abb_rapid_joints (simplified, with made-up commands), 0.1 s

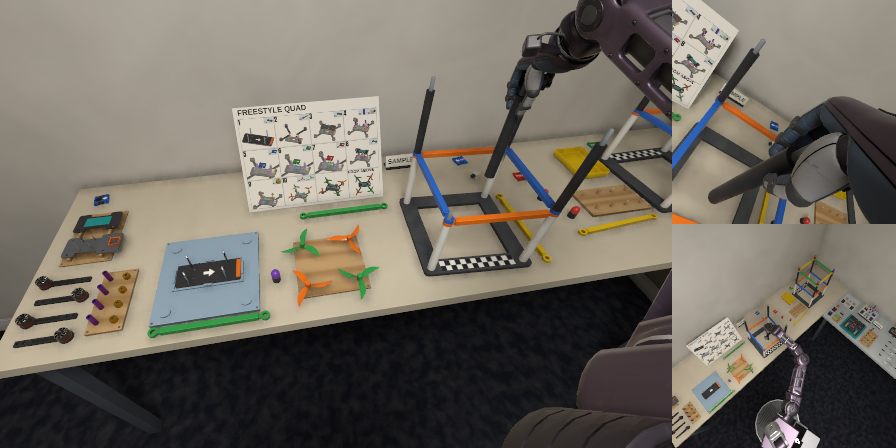R joints 109 77 -94 72 77 -71 19, 505 -536 1194, 0 0 -100, 91 -41 0, 13, tips 12 26 104, 20 51 105, 5 51 105, -8 36 47, -18 35 43. Torso joints 759. Base. Head -23 47. Camera 123 -31 1480, 63 -26 -73, -39 -92 0
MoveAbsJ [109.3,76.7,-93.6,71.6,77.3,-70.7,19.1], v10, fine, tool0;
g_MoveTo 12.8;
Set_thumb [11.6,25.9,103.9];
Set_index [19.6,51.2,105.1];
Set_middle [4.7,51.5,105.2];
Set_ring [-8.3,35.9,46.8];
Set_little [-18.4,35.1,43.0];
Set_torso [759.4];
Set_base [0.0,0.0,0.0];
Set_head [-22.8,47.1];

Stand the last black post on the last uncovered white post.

MoveAbsJ [109.2,76.7,-93.6,71.2,77.5,-70.5,18.8], v300, fine, tool0;
g_MoveTo 0.0;
Set_thumb [13.3,38.0,100.4];
Set_index [18.6,45.4,103.2];
Set_middle [4.6,45.3,102.7];
Set_ring [-8.4,36.0,46.5];
Set_little [-18.1,35.2,43.2];
Set_base [-11.0,36.8,0.9];
Set_head [-22.8,47.2];
